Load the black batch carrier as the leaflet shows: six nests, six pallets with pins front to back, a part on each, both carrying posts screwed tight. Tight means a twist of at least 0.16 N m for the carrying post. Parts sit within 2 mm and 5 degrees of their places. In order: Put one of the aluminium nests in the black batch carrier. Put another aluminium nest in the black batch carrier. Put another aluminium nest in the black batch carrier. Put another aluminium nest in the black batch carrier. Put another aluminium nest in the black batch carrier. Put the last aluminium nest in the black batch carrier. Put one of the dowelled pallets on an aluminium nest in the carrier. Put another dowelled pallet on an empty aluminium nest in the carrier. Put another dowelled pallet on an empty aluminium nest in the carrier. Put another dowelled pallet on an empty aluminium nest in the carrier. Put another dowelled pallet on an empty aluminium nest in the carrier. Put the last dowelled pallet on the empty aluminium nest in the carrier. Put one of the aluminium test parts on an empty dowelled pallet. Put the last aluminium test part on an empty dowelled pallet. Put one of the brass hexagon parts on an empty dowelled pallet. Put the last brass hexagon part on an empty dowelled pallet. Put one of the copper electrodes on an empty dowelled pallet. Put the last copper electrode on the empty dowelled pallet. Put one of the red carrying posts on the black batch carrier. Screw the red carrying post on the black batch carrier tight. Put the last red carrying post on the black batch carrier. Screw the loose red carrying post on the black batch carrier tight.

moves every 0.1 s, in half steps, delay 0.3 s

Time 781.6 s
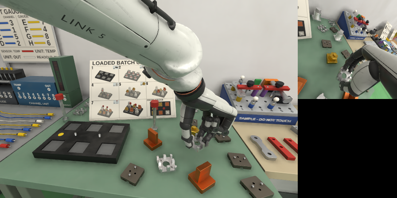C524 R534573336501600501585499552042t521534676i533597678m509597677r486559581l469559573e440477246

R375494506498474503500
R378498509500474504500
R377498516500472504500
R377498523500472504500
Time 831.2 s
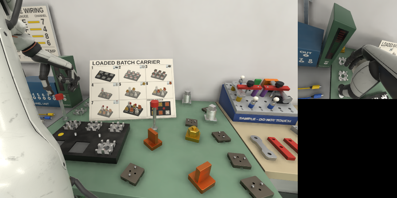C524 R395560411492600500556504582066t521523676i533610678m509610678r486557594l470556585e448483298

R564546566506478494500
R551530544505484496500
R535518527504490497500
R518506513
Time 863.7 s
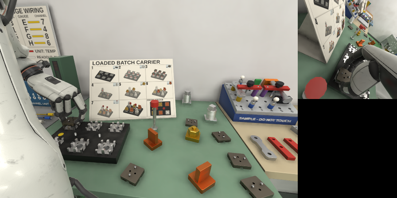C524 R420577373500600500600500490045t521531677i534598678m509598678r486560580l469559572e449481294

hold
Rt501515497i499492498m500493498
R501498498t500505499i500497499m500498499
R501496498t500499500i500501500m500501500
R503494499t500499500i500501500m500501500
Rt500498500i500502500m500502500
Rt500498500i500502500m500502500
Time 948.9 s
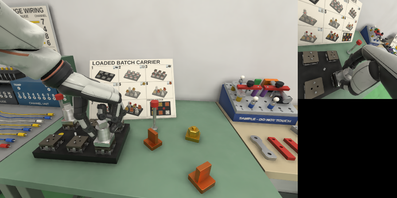C524 R464567340500600499578500563032t522538676i534591678m509592678r486561580l469560572e475473222

Rt501517496i498491498m500493498
Rt500506499i499497499m500498499
R501502498t500499500i500501500m500501500
R501500498t500499500i500501500m500501500
Rt500498500i500502500m500502500
Rt500498500i500502500m500502500
Rt500495500i500507500m500506500r500499502l500499502
Rt500492500i500511500m500509500r500500505l500500504
Rt500495500i500509500m500508500r500498505l500498505
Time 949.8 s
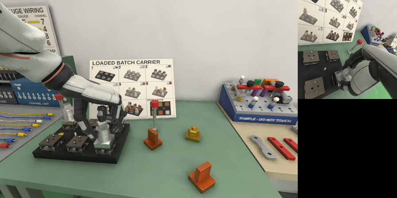C524 R464568340500600499578500563038t522535677i534594678m509595678r486561580l469560572e475473222

Ri500504500r501495506l501497508
R503496499r500497506l502496505
R503482499r500498505l501499503
R500466500l501500502
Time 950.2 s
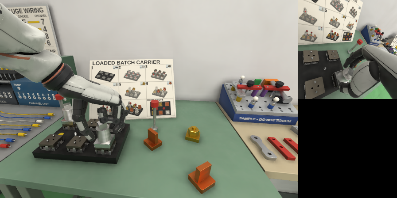C524 R464568340500600499578500563054t522529677i534604678m509603678r486559585l468558577e475473222

R500448500r500500503l500500503
R505438498
R525446496500492500500r500501502
R547468494500484500500r500501502l501500501
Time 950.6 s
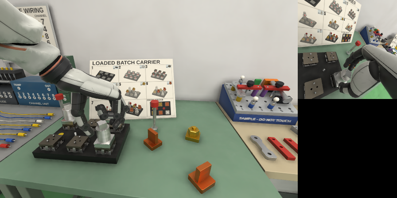C524 R464563340500600499578500563054t522529677i534604678m509604678r486556591l470556582e475474221

R571494492500478500500
R590508491500472500500
R597514495500468500500
R594516500503470499500
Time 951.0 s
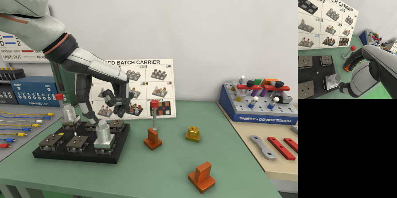C524 R471554339500600499572500569054t522529677i534604678m509604678r486557593l470556585e476475214

R591518505503472499500
R586516509503472499500
R583516515504472497500
R580516517504474497500
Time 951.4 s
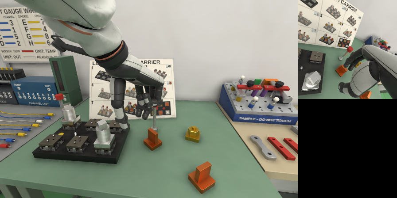C524 R492557338499600498553502585054t522529677i534604678m509604678r486557594l470556585e467477207

R580518522501474498500
R579518526501474498500
R583520533503472499500
R587522542503470499500
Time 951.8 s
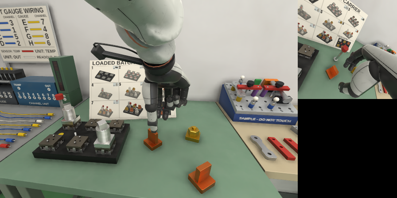C524 R511561343499600498531502595054t522529677i534604678m509604678r486557594l470556585e461474220

R592526549503468499500
R589532554503468499500
R578532553503470499500
R553530541502478501500
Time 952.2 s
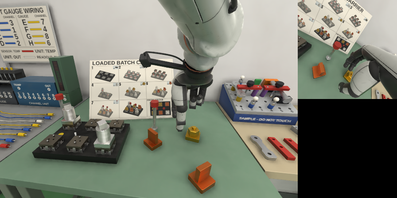C524 R530566352499600499508501600054t522529677i534604678m509604678r486557594l470556585e473472241

R530524524502488501500
R511512509
hold
hold
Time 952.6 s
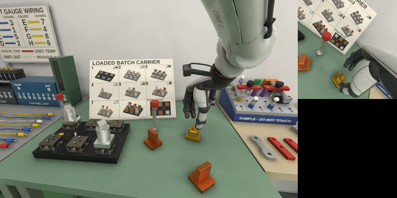C524 R543572361498600499490501599054t522529677i534604678m509604678r486557594l470556585e487476256

hold
hold
hold
R497498498
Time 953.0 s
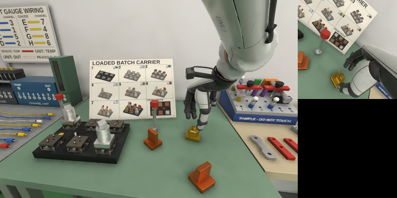C524 R543573361499600499490500600054t522529677i534604678m509604678r486557594l470556585e487476256

hold
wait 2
R500510500
R501522498
R499536497501500498500
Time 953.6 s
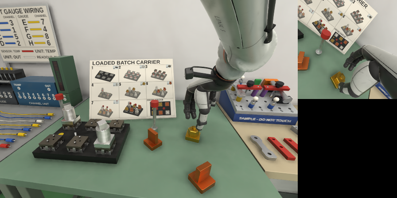C524 R543573361499600500490500600054t522529677i534604678m509604678r486557594l470556585e486476256

R499544497
R497540498
R499526497
R499512497
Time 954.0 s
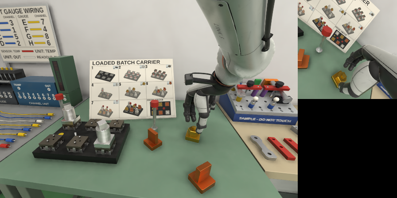C524 R543579361499600500490500600054t522529677i534604678m509604678r486557594l470556585e488476257

hold
hold
Rt499503500i500496500m500498500
Rt499505500i500494500m500496500
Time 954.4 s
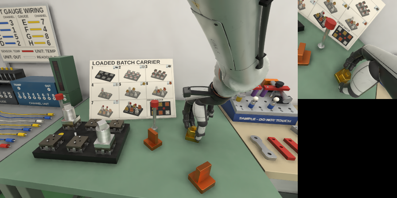C524 R543584361500600500490500600054t522529677i534604678m509604678r486557594l470556585e489477258

Ri500494500m500496500
Rt500504500i500494499m500496500
Rt500504500i500494499m500496500
Rt500504500i500494500m500496500
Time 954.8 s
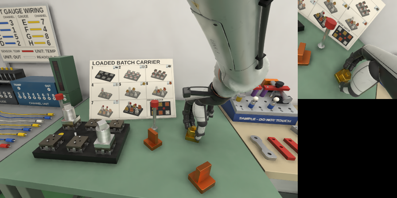C524 R543584361500600500490500600047t521532677i534600678m509601678r486557594l470556585e489477258

Rt500504500m500496500
Rt500504500i500501500m500496500
Rt500504500m500496500
Rt500499500m500496500
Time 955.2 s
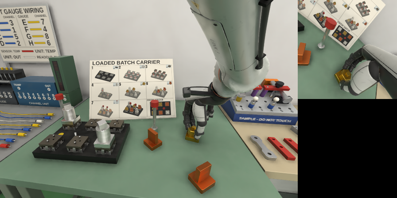C524 R543584361500600500490500600036t521537677i534593678m509596678r486557594l470556585e489477258

Rt500505499i499497500m500499500r500500499l500500499
Rt501515496i499492498m500494497r500500496l500500497
Rt502520495i498490498m500493497l501500496
Ri499491498m500492497r500500496l501501496
Rt502519495i499491498m500492497r500500496l501501496
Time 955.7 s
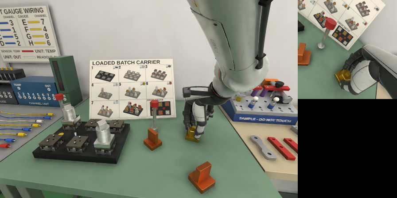C524 R543584361500600500490500600032t521539677i534593678m509593678r486557593l470556584e489477258

Ri499490498r500500496
Rt502519495m500491497r500501496l500501497
Rt502520495i498490497r500501496l500501497
Rr500501496l500501497
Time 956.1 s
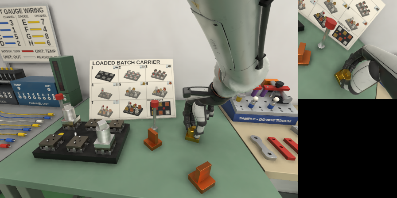C524 R543584361500600500490500600031t521540676i534592678m509593677r486557587l470557579e489477258

Rt502521494r499501496l500501497
Rt502522494i499489497l500501497
R498496499m499490496r499502498
R498482499t502523493r500502498l500501498
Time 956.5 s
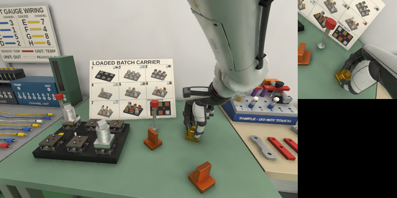C524 R543584361500600500490500600031t521540676i534592678m509593677r486558583l470558575e489477258

R498462499t502524493i498488497m499489496
R493428496500504500500t502525493r500502499
R483402493500508500500
R459392486500512500500i498487496
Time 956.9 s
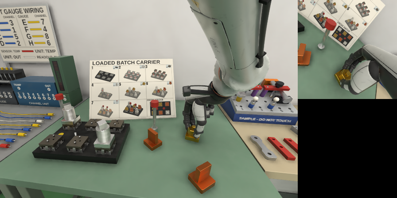C524 R543581361500600500490500600030t521541676i534592678m509593677r486560580l469560572e488476257

R438398479498520499500
R419414477498528499500
R405430477500532500500
R402450479500532500500
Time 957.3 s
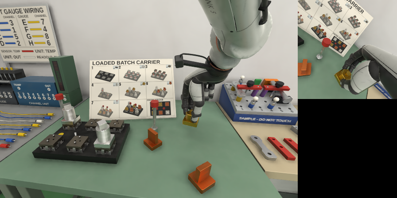C524 R537563359500600500498500600030t521541676i534592678m509593678r486561579l469560572e481474250

R406464484500532500500
R411474491499530502500
R412480494499530502500
R412486497497530501500
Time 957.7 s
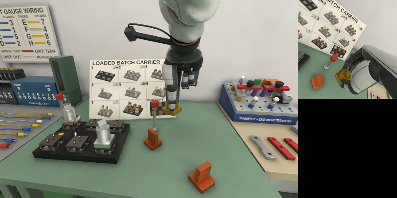C524 R514550354500600500525500597030t521541676i534592678m509593678r486561579l469560572e465472229

R411490503497530501500
R408494508499530502500
R406498512499532502500
R398502518499536502500
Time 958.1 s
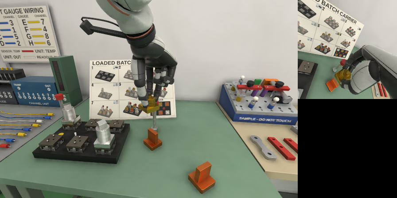C524 R498547353500600499545500589030t521541676i534592678m509593678r486561579l469560572e466474221

R390506525499540502500
R389512534497540501500
R391520540496538503500
R398532543496536503500
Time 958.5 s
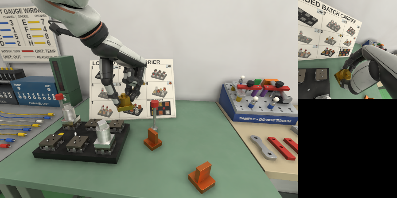C524 R473548357501600501570499571030t521541676i534592678m509593678r486561579l469560572e471472228

R405544543498534503500
R424560538498526503500
R450564527499518502500
R477552512499508502500
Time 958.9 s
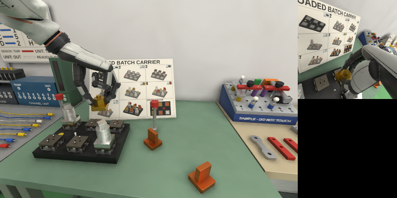C524 R450554366501600500588499548030t521541676i534592678m509593678r486561579l469560572e463473252

R495530502
R502508497
R503498499499500502500
hold
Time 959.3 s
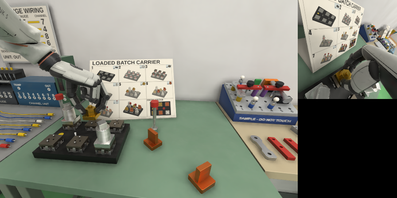C524 R443566370501600499591499540030t521541676i534592678m509593678r486561579l469560572e458476261

hold
hold
hold
R505494496
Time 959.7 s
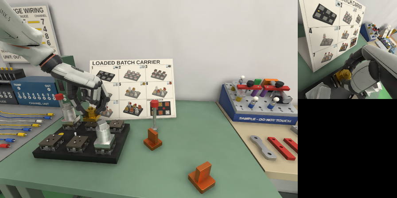C524 R443567370500600499591500541030t521541676i534592678m509593678r486561579l469560572e458476262

hold
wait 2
R501502498
R501508498500502500500
R501508498
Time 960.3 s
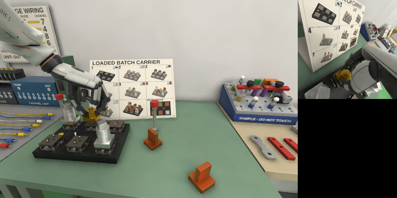C524 R444567370500600499591500541030t521541676i534592678m509593678r486561579l469560572e458476262

R501502498t504524493
R501500498502500501500
R503500499
R501506498
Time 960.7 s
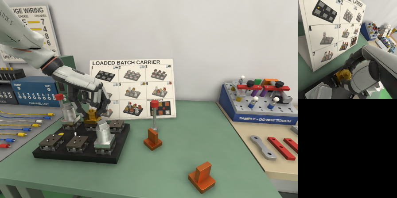C524 R444569370501600499592500540030t521541676i534592678m509593678r486561579l469560572e458477263

R502514497
R502508497
hold
hold
